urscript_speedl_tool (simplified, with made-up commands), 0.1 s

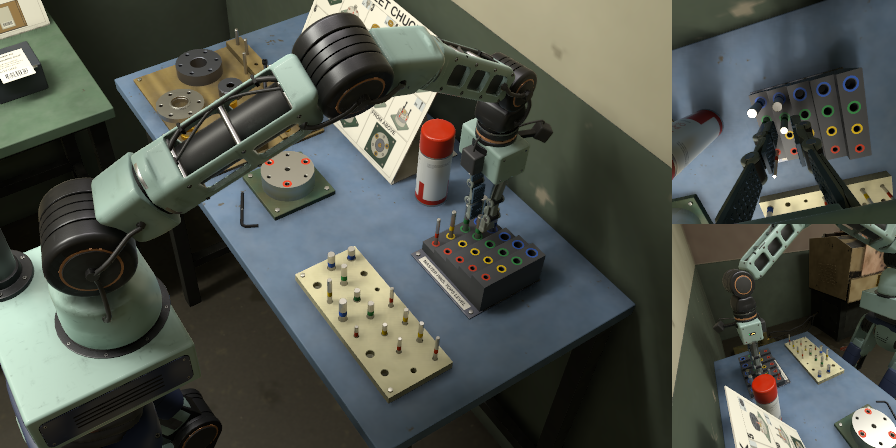R 240 1003 947, 0 100 1, 52 1 -85, 22. Base. Camera 1080, 0 74 68, 100 1 0

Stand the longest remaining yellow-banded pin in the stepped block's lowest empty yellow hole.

speedl(in_tool([-0.028, -0.008, -0.127, 0.00, 0.00, 0.00]), a=5)
rq_move(214)
set_base([0.000, 0.000, 0.00])
